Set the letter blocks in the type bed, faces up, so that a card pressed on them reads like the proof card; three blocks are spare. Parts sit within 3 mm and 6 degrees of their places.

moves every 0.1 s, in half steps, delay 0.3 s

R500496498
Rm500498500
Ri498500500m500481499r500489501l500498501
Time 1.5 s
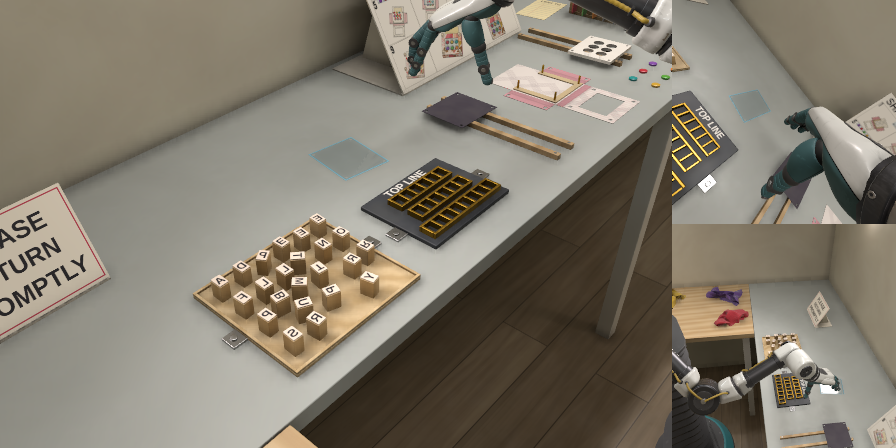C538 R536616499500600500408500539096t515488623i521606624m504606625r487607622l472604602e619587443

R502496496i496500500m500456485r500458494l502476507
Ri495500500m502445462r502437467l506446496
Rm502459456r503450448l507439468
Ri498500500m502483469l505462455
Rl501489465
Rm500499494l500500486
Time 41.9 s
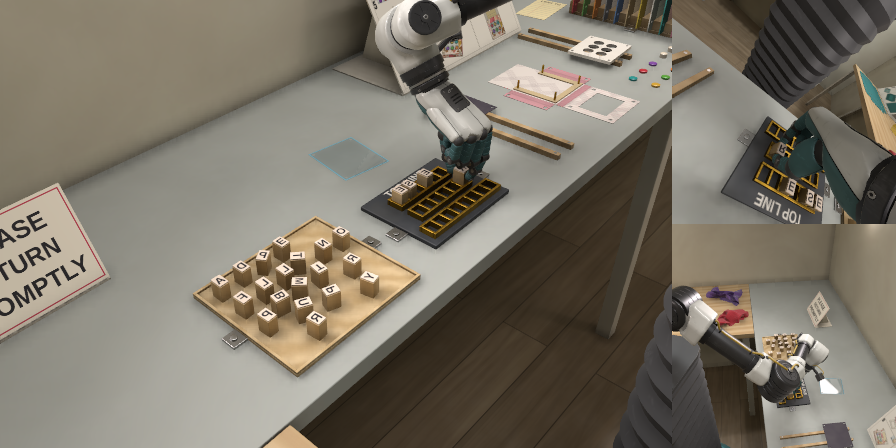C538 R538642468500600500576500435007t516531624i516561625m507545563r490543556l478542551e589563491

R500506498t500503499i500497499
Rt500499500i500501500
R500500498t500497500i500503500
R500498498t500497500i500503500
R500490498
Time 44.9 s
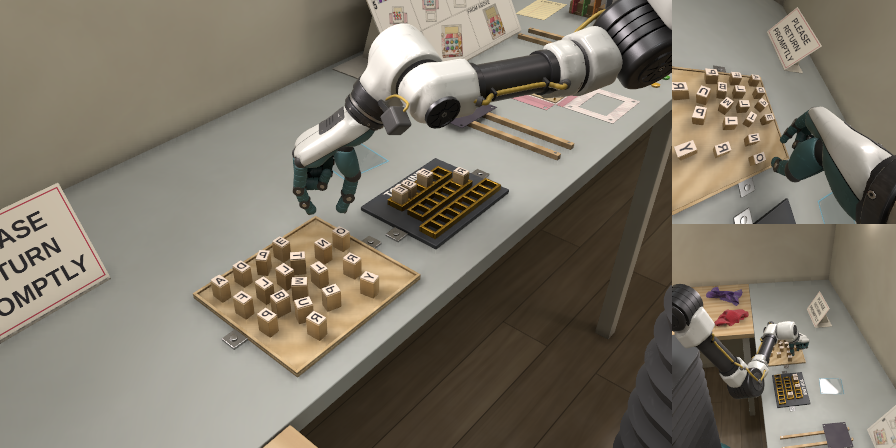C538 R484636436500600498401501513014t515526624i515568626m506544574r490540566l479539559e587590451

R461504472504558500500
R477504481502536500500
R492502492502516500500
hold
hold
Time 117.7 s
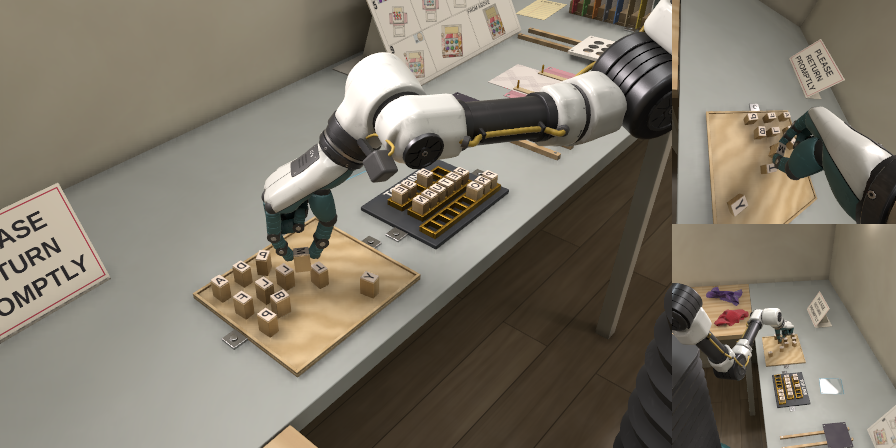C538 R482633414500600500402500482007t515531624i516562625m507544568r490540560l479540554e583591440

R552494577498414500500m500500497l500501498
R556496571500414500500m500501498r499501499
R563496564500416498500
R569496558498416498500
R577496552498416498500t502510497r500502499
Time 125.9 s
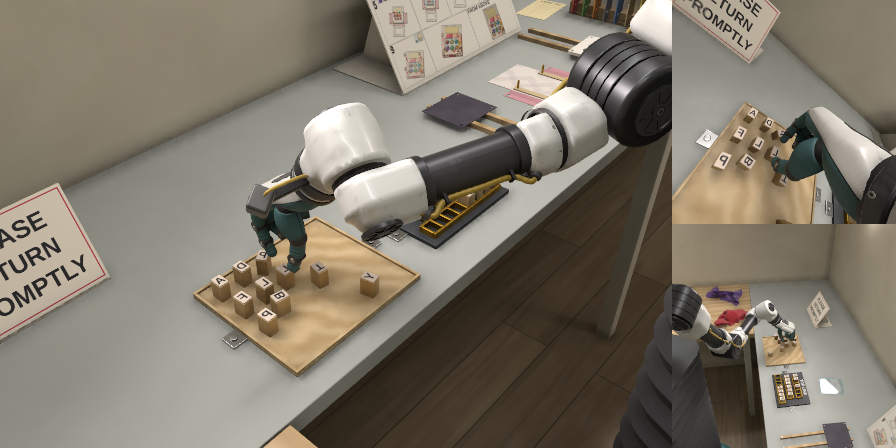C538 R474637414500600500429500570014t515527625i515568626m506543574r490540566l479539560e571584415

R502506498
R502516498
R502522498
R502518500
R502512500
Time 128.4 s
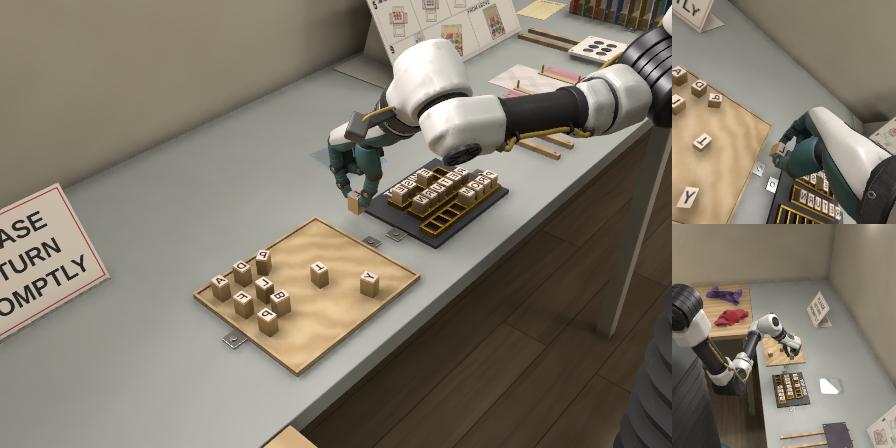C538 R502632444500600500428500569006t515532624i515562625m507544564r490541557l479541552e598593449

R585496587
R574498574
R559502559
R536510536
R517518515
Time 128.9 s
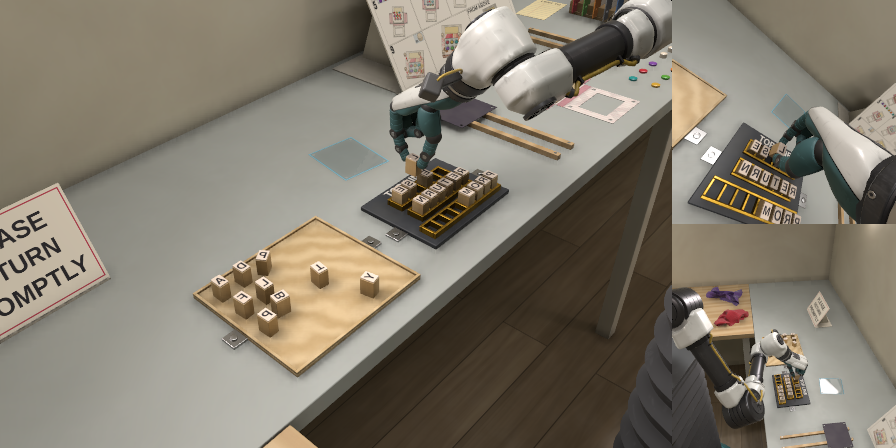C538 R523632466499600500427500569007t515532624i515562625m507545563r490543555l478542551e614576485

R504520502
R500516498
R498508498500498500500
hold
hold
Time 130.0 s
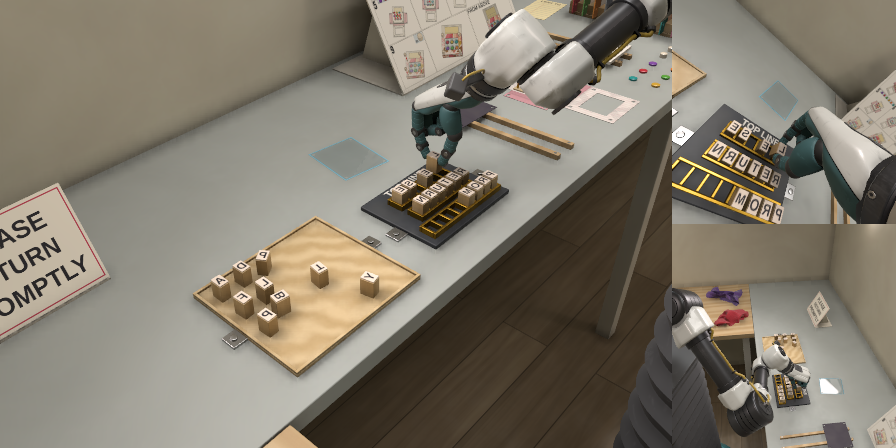C538 R528637471500600499427500568007t515532624i515562625m507545563r490543555l478542551e617571490

hold
hold
hold
hold
hold
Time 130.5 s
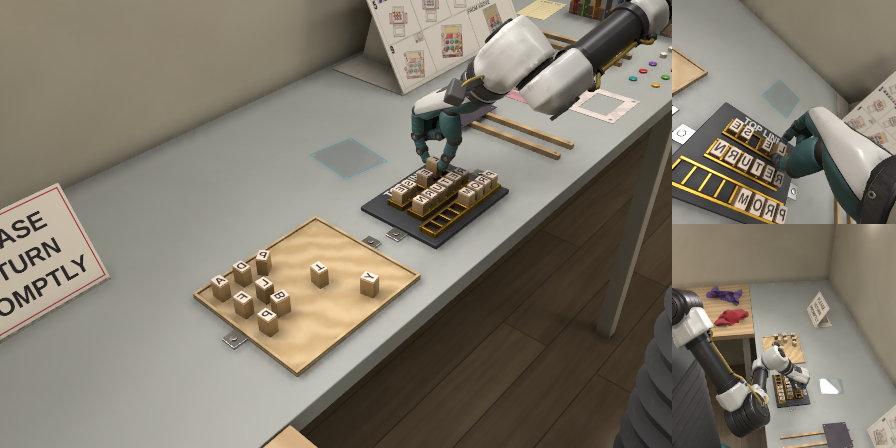C538 R528639471500600500427500568007t515532624i515562625m507545563r490543555l478542551e618572488

R498498498
hold
hold
R498498498
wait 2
R500500498
R500504498
R500510498
R498510496
R498506498
Rt502512497
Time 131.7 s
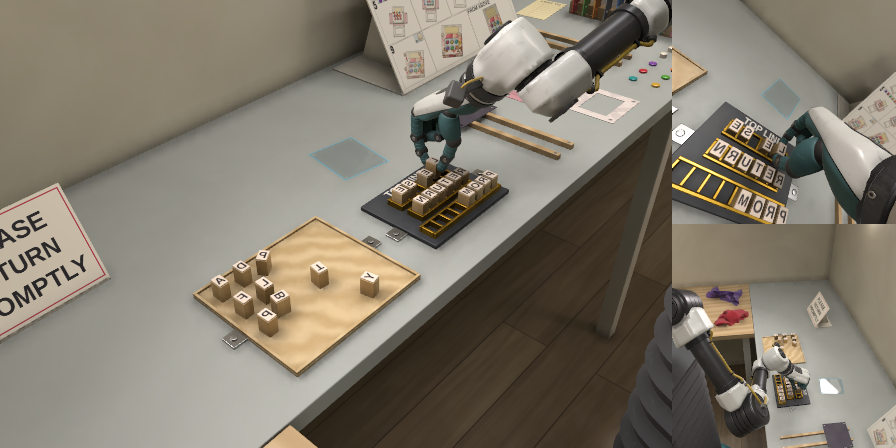C538 R528640471500600499427500568007t515532624i515562625m507545563r490543555l478542551e618573488

R500498498
hold
hold
R498502498
R498506498t501509497i501492498
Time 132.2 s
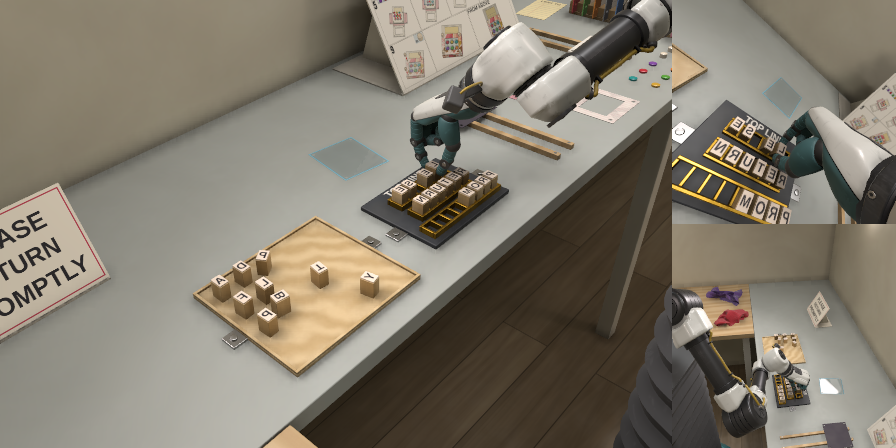C538 R528641471500600500427500568007t516532625i515562625m507545563r490543555l478542551e618574487

R500506498t500503499i500497499
R500504498t500499500i500501500
Rt500497500i500503500
R498498498t500497500i500503500
R498490498
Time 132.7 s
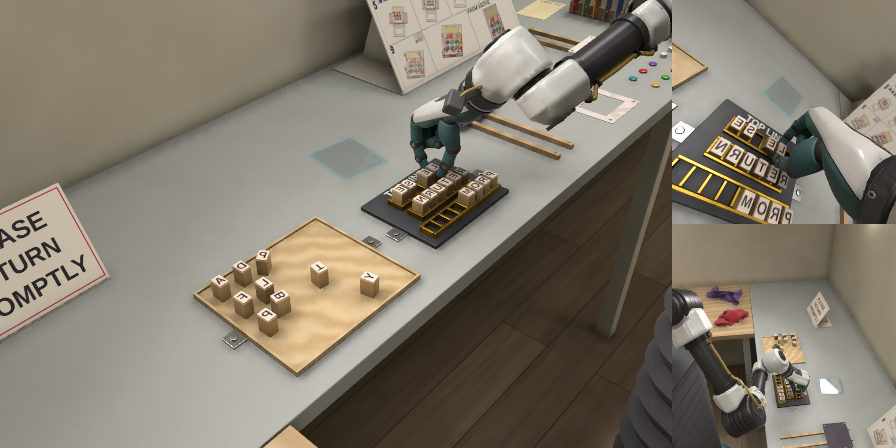C538 R528643471500600499427500568008t516531625i515563625m507545563r490543555l478542551e619575486

R500480496t500498500m500500501r500499501l500500501
R500470496m500499504r500498504l500499503
R496466492t500498500i500501500m500498507r500499503
R483470477i500501500m500499506r500499506l501498505
R470478458m500500504r500499505l500500503
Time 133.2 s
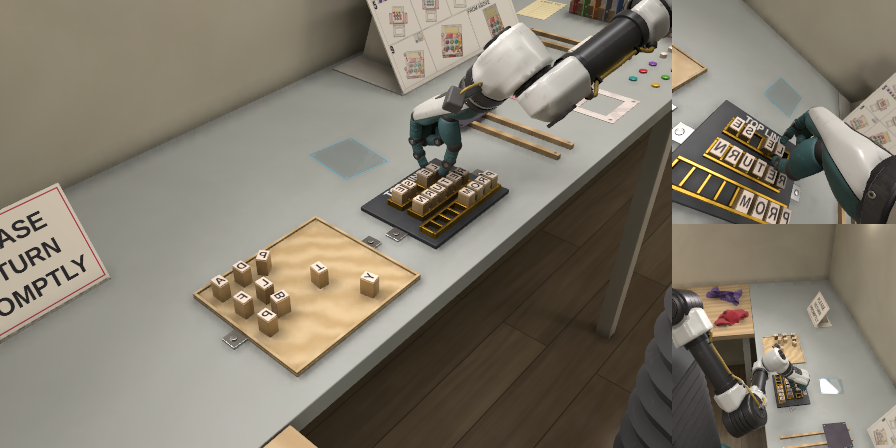C538 R528640471499600499427500568013t515528625i515566625m507545564r490542557l478542552e618573488

R450486431m499501504r500499503l501499505
R433494410m499500502r500500502l501499503
R422498394502498500500m500500502r500500502l501499503
R420498387m500500502r500500502
R420496387500496500500r500500502
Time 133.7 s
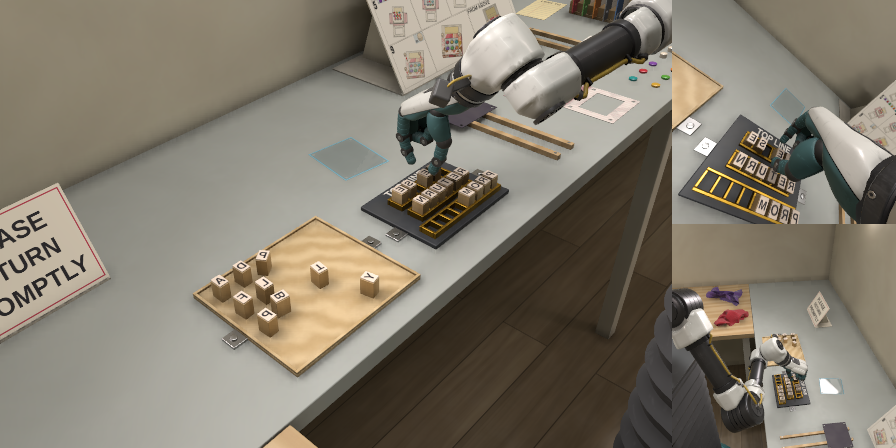C538 R519635460500600499427500568014t515526625i515567625m506544572r490540563l479539558e613585473

R422496390m500500502
R422498394500498500500
R424498394
R422496392500498502500
R424496392
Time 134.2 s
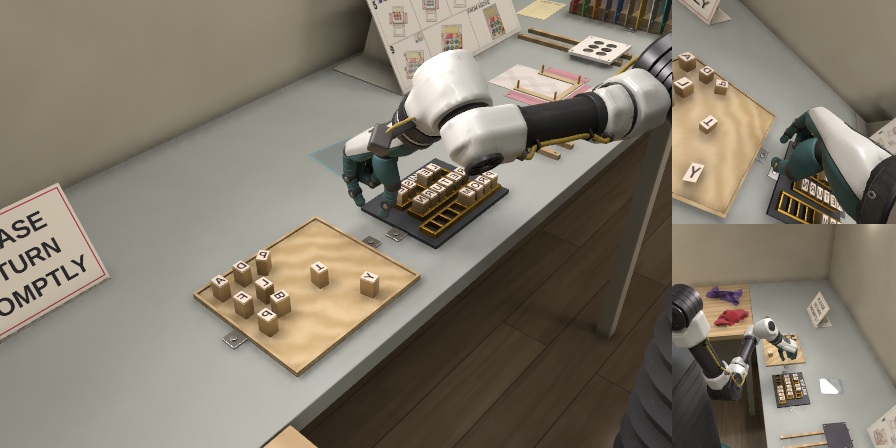C538 R499636433500600500426500567014t515526625i515567625m506544574r490540566l479539560e595595437

R424496394500498502500
R424498394500498500500
R431502402
R442506417500498502500
R463506444500498502500
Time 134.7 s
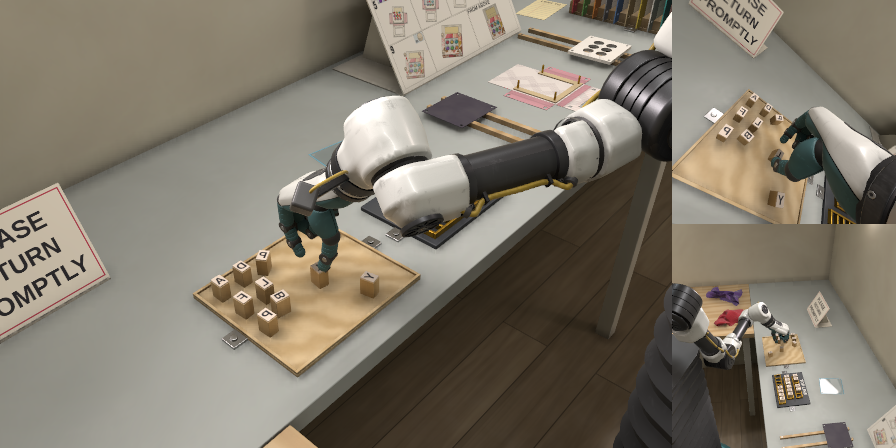C538 R479636406500600500425500566014t515526625i515567625m506544574r490540566l479539560e576586412

R482504471
R496502492
R500500498
hold
hold
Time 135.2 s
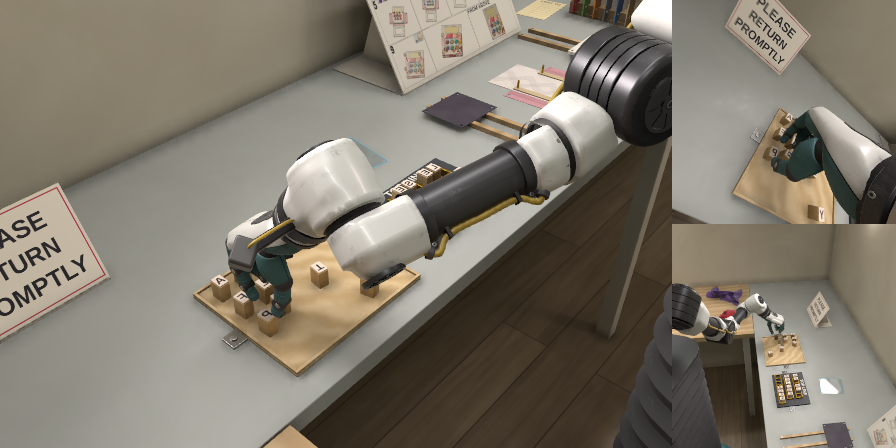C538 R470637394500600500424500565014t515526625i515567625m506544574r490540566l479539560e566576402

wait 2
R504496500
R506496500
hold
R504496500
hold
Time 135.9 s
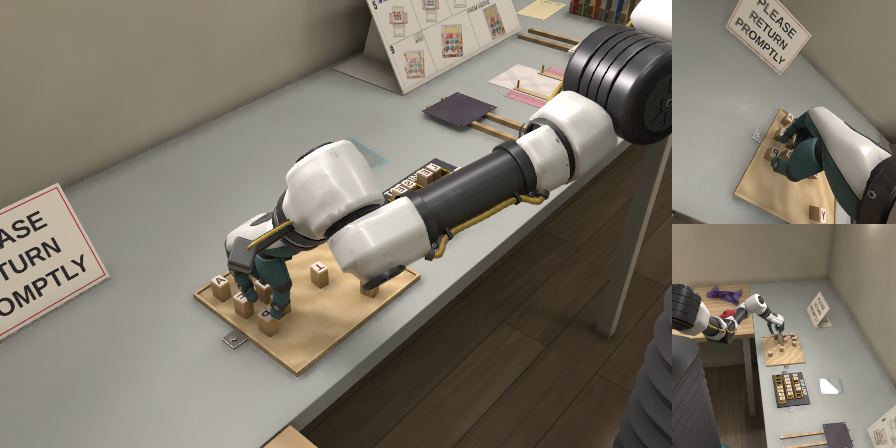C538 R470638394500600500424500565014t515526625i515567625m506544574r490540566l479539560e566576402

hold
R502506500
R502516498
R502520498
R502518498
R504512500
R502506500t500506500i500495500
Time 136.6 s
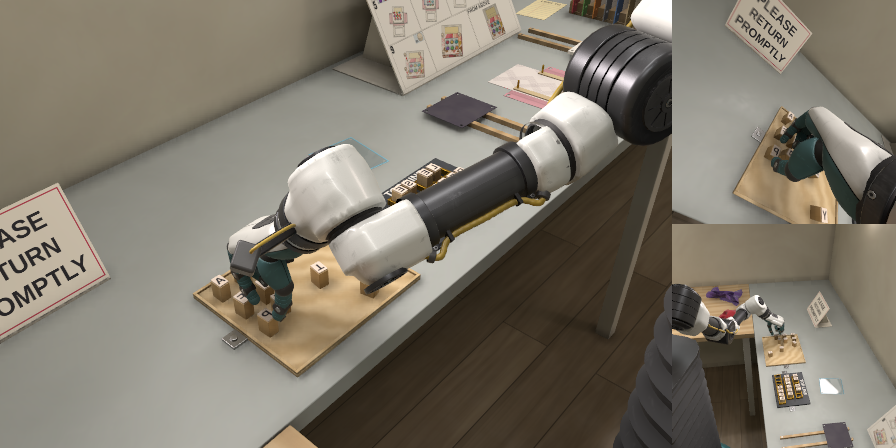C538 R471640394500600500424500565014t515526625i515567625m506544574r490540566l479539560e565575402

R502502500
Ri500495500
Ri501494500
Rt500504499i500495499
R504484498t500509497i501492497m500500497r500500498l500500498
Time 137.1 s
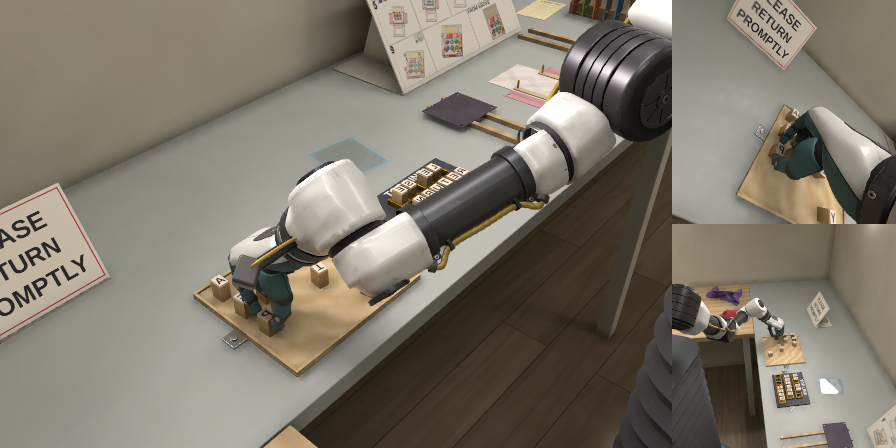C538 R471643394500600500424500565008t515531625i515564626m506544574r490540566l479539560e564574402

R504468498t501513496i501490496r500500497
R504452500m500500497l501500497
R506446508i502489497m500500497r500500497
R510456529m500500497r500500497l501501497
R519472555m500500497
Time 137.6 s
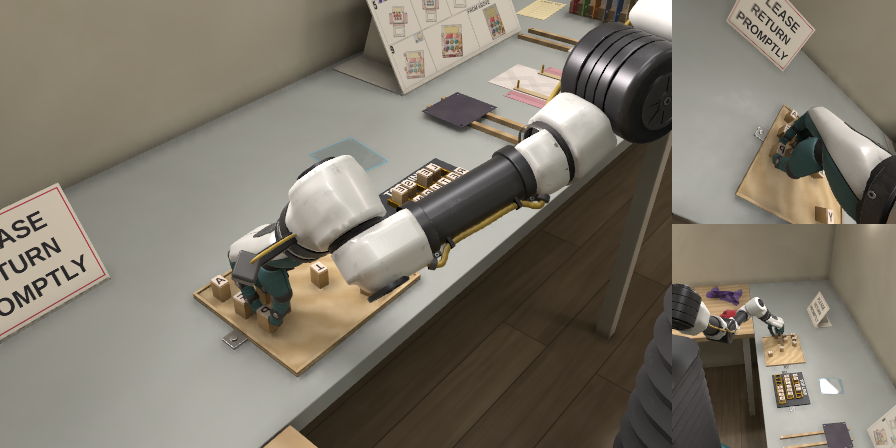C538 R471640394500600500424500565006t515532624i515562625m506544572r490540564l479539558e566576402

R533488584500502500500m500500497r500500497l500500498
R542492604m500500497l500500498
R552496611500502500500m500500497r500501497l500500498
R558496609
R567498600500502500500m500500497l500501498
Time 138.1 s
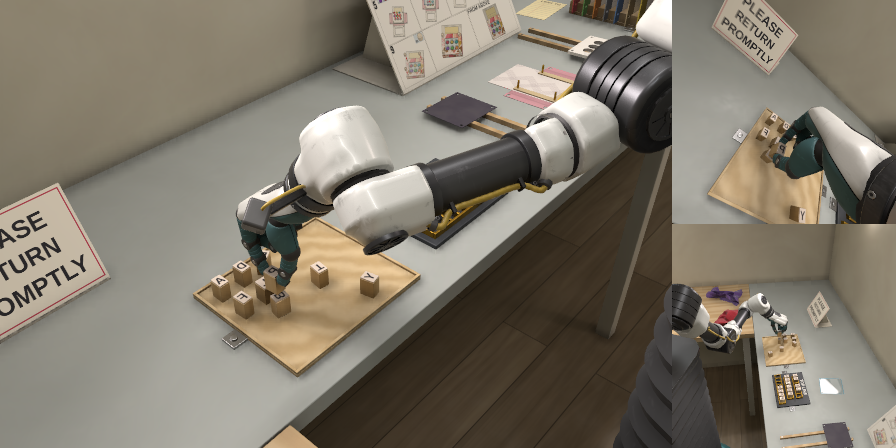C538 R475633406500600500424500565006t515532624i516562626m507544567r490540560l479540554e574585413

R575496592m500501498r499501499
R588496583500502498500
R598496573502502498500
R607498562m500500499r500501499l500501499
R615498554500504500500
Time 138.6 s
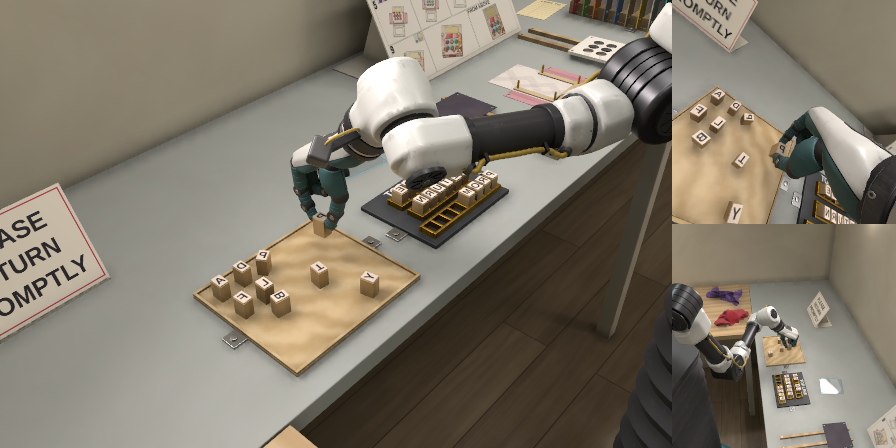C538 R490632432499600499425500566006t515532624i516562626m507545563r490542557l479541551e590593437

R622498547
R624498541
R612500532
R595502523500502498500
R557510511
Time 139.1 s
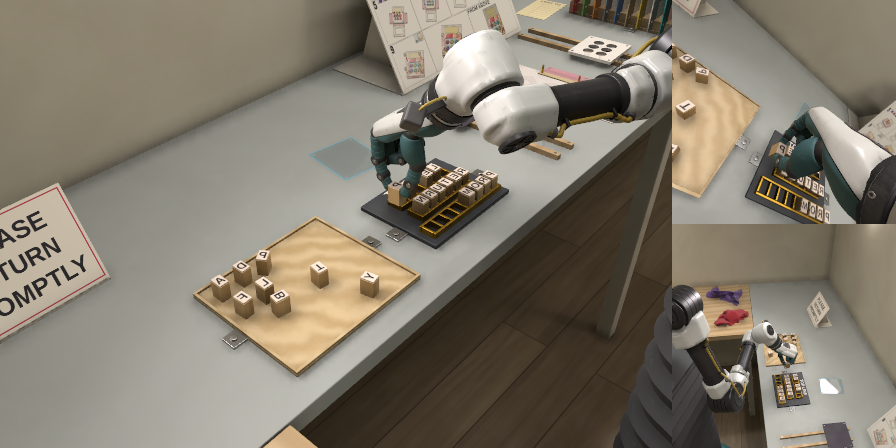C538 R518632447499600500426500568006t515532624i516562626m507545562r490542556l478542551e615592459

R528520504
R506522498
R502518498
R498508498
Rt502511497r500501500
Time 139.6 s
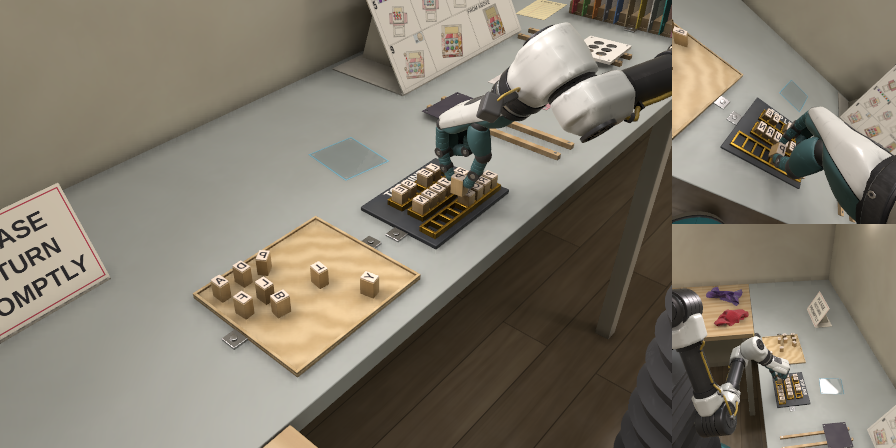C538 R535635451500600499427500568006t515532624i516561625m507545562r490542556l478542551e628588465

hold
R500498498
hold
hold
hold
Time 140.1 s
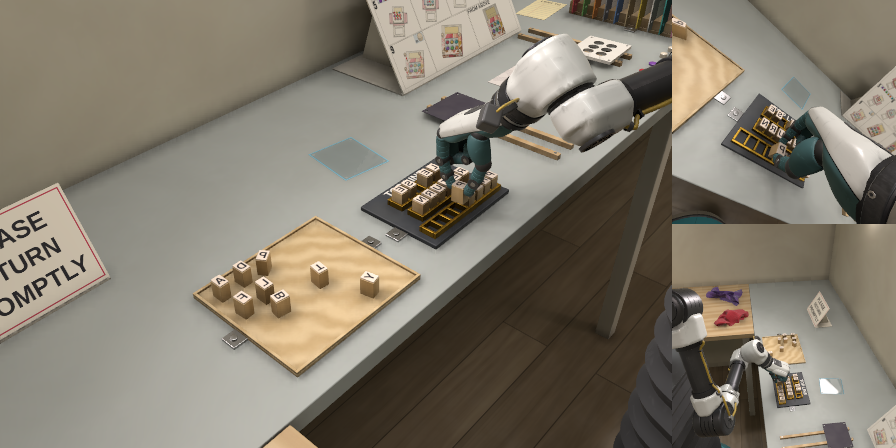C538 R535637451500600499427500568006t516532624i516561625m507545562r490543556l478542551e628588465

R496498496
hold
hold
hold
R500504498
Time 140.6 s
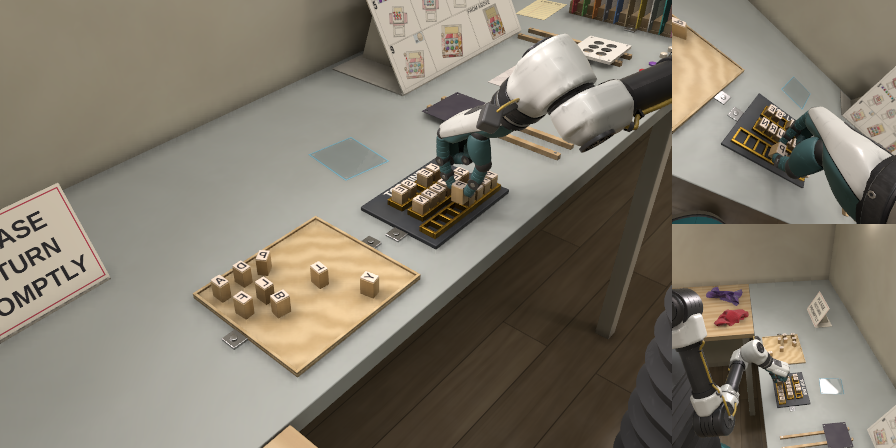C538 R535637451500600499427500568006t516532624i516562626m507545562r490543556l478542551e628589464

R500508498
R500512500502502500500
R500512498
R500512498
R500510496
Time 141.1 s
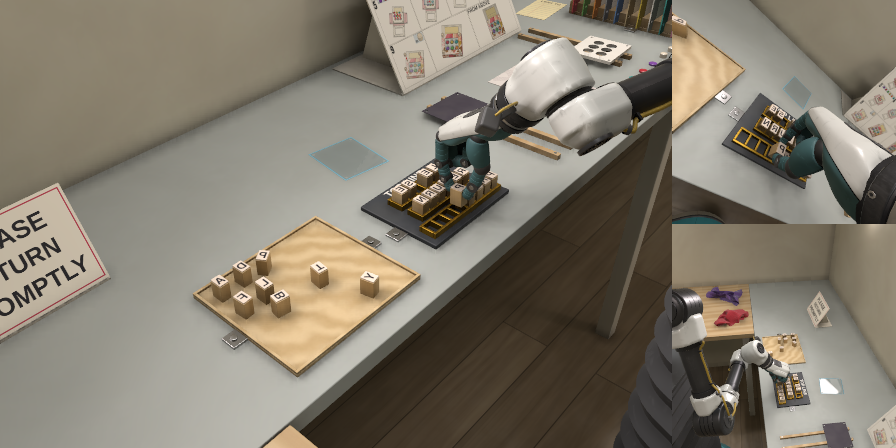C538 R535639451500600500427500569007t516532624i516562626m507545562r490543556l478542551e628589463

R500506498
hold
hold
hold
R500502498
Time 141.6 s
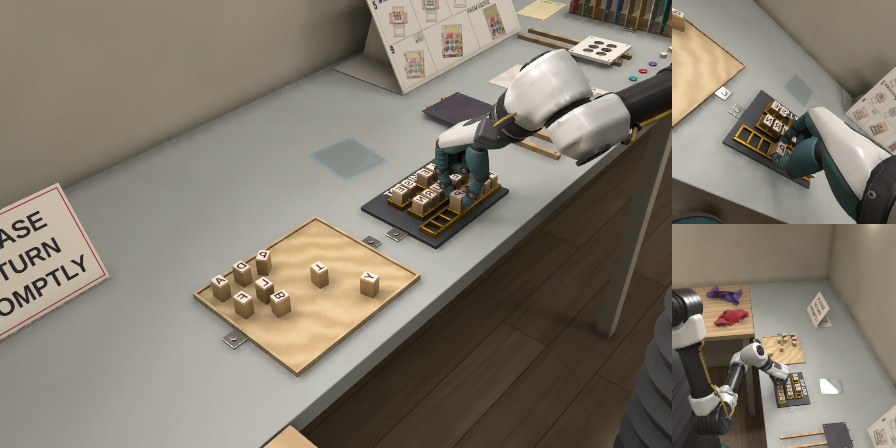C538 R535641451500600500428500569007t516532624i516562626m507545562r490543556l478542551e629590462

R500506498t501509498i501491498
R500506498t500503499i500497499
R498504496t500499500i500501500
Rt500497500i500503500
R500498498t500497500i500503500
R500490498
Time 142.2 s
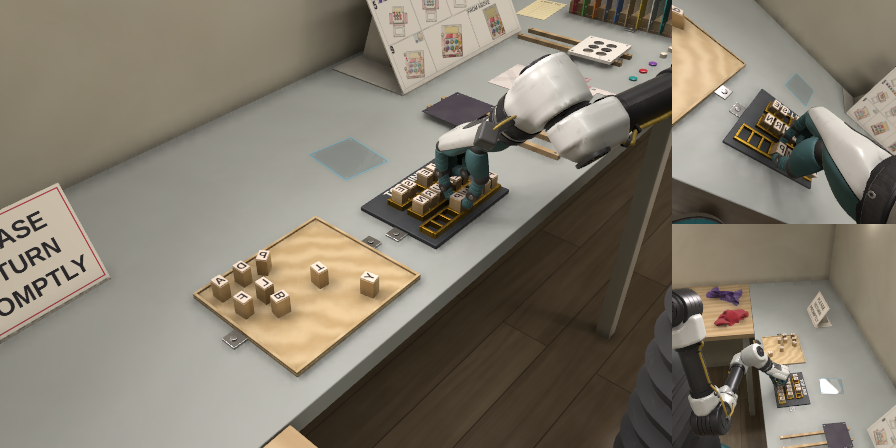C538 R535642451500600500427500569008t516531624i516562626m507545562r490543556l478542551e629590462

R500482498i500502500
R498472498500498500500m500500502r500499501l500499501
R494466496500496500500t500501500i500499500m500499505r500500503
R479468485500486500500m500498507r500498506l501498505
R460476470500474500500m500498505r500499503l501499503
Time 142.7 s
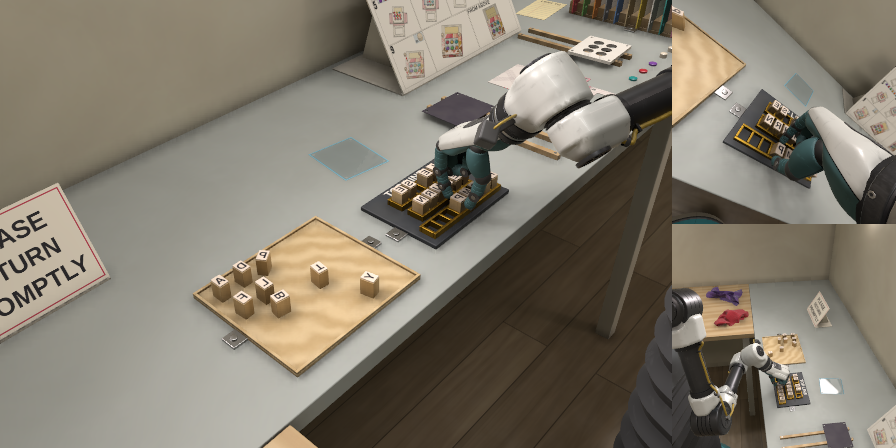C538 R535641451500600500428500569013t516528624i516566626m507545562r490543556l478542551e629589463

R432486454500456500500t499500500m500500506r500497504l501499506
R409494441500442500500r500498504
R396496432500432500500m499501504
R394498428500428500500l500500502
R392496426500426502500r500501502
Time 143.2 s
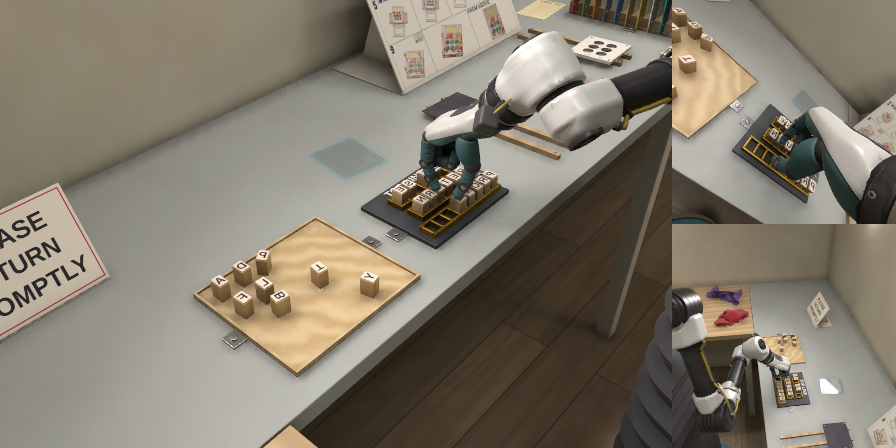C538 R525636445500600500414500551010t515529624i516565626m507543571r490540562l479539556e620591461

R392496428500428502500
R392496428500428502500
R394496428498428500500
R394496428498428500500
R396498430498428502500
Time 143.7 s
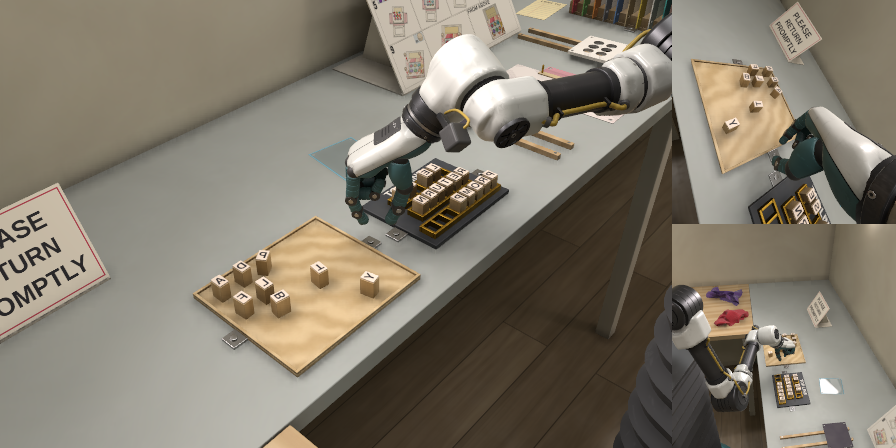C538 R499636428500600501400500493011t515529624i516565626m506543574r490540566l479539559e597592452

R403502435500434502500
R419504443500444502500
R446504459498462502500
R471504476498478502500
hold
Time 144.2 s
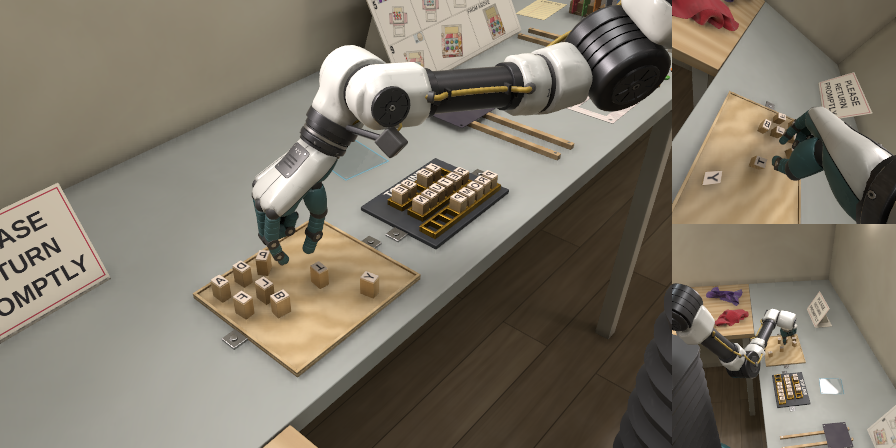C538 R474636412500600501421501439011t515529624i516565626m506543574r490540566l479539559e568583437

hold
R504496500500500500500
hold
hold
R502506498
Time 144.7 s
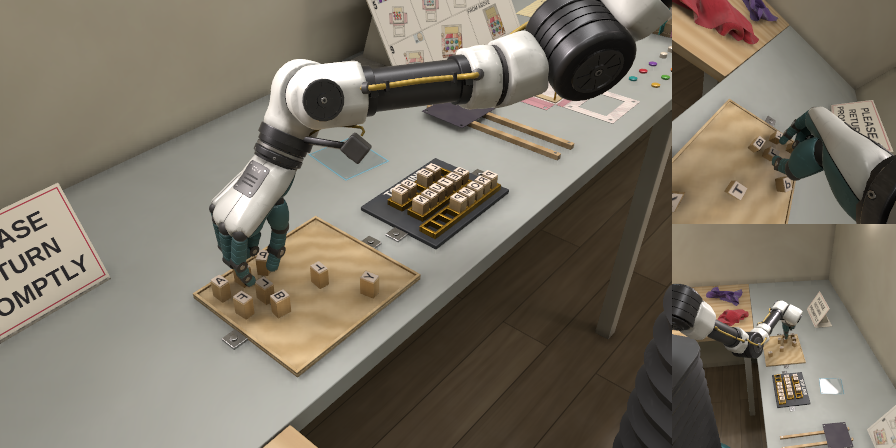C538 R468638408500600500430500429011t515529624i516565626m506543574r490540566l479539559e562579433

R504516498
R504520498
R504518498
R502512498
R502506498t500505500i500494500
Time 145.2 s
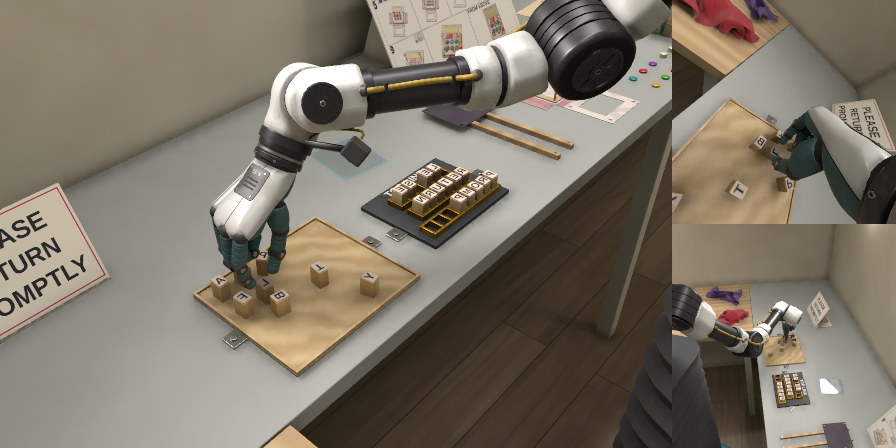C538 R468640408500600500430500429011t515529624i516565626m506543574r490540566l479539559e562578432

R502500500
R504500500t500505500i500493500
Rt500505500i500495500
R502496500t501504498i501495498
R502482498t501508497i502491496m500500498r500500498l500500498
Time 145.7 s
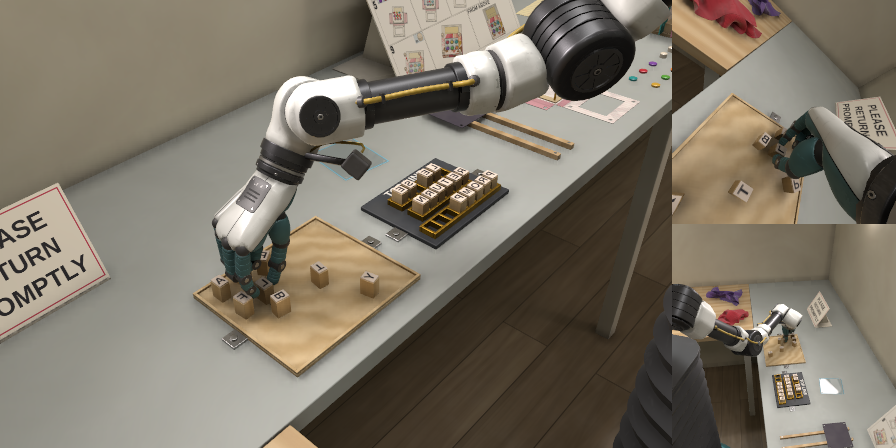C538 R468643407500600500430500428005t515532625i516560626m506543574r490540566l479539559e561578432

R502468498t501512496i502488495m500500497r500500497
R504452500l501500497
R508446506i501490497m500500497r500500497
R521456525m500500497r500500497l501501498
R535470548m500500497l500500498
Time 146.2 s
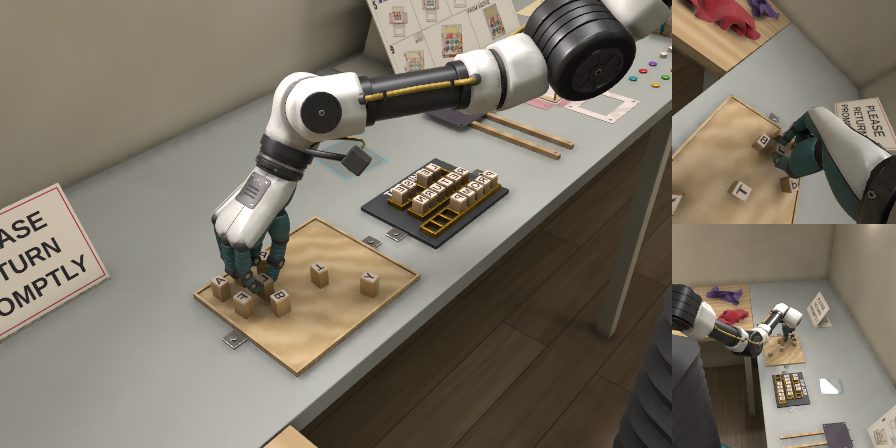C538 R468640407500600500430500429003t515533624i516558625m506544572r490540564l478539558e562579433

R556488573i502489496m500500497r500500497l500500498
R571494590
R587498591500498500500m500500497r500500497l500501498
R597496585
R612496572m500500497r499501498l500501498
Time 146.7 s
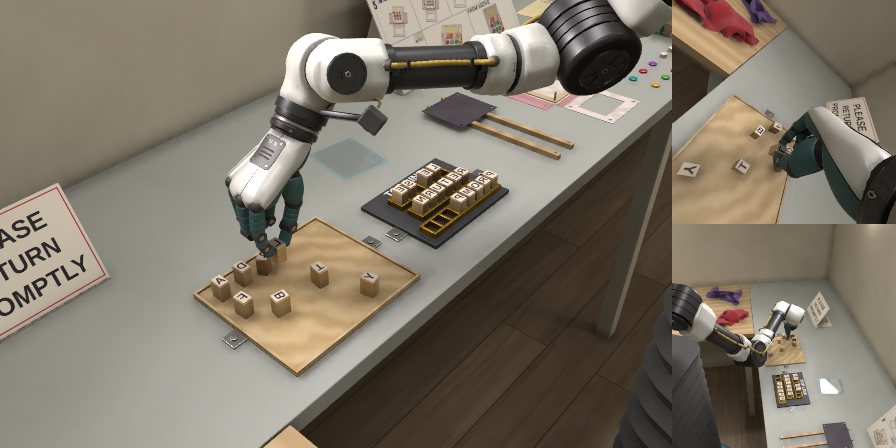C538 R476633418500600500430500429003t515533624i516558625m506544568r491540560l479540554e572583450

R619498561
R622498547500498498500m500501498l500501499
R618498537r500501499l500501499
R613500526
R607502520
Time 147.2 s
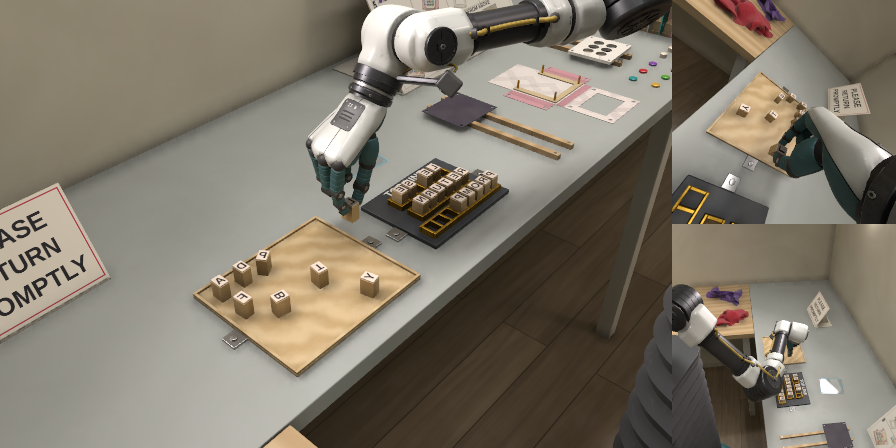C538 R501632437499600500431500428003t515533624i516558625m506544564r490541557l478541552e594573485

R583506513r500502499
R552514505498498498500
R520520501
R504520500
R500514498
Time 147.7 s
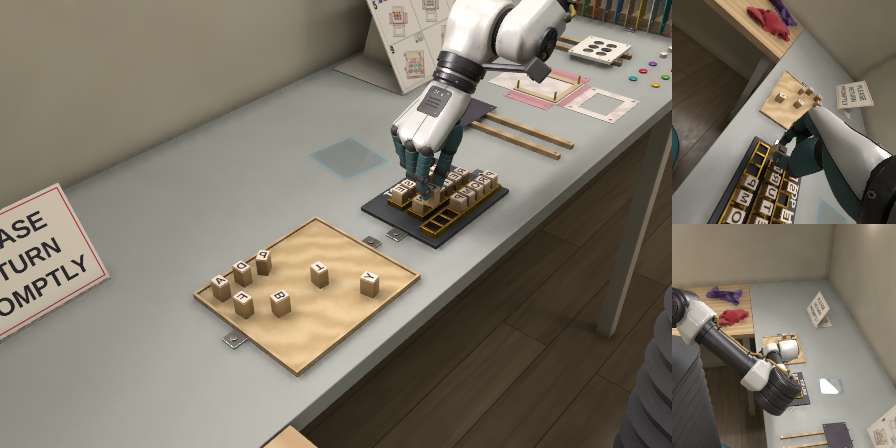C538 R526633443499600500431500427004t515533624i516558625m506545563r490543556l478542551e603552502

hold
R500500498
hold
hold
hold
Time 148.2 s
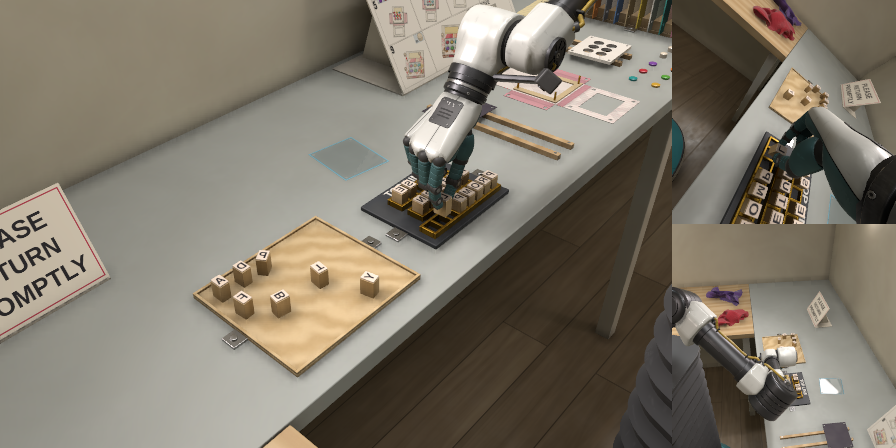C538 R528637444500600499432500427004t515533624i516558625m506545563r490543556l478542551e606556500

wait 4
R500502496500502500500
R498508496
R498512496t502512496
R500514498
R500512498
R500512498
